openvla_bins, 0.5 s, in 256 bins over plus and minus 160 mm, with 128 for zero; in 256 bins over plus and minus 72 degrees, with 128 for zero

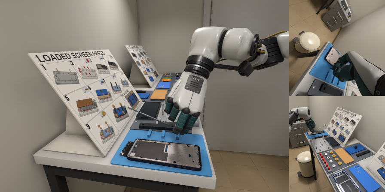R 91 82 382, -23 81 53, -33 45 -83, 0, tips 15 41 124, 24 51 125, 6 53 125, -10 42 56, -22 42 51. Base. Camera 240, -6 -95 -31

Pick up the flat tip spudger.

131 130 115 133 121 159 0 128 128 128 128 128 128 128 128 128 128 128 128 128 128 128 128 128 128
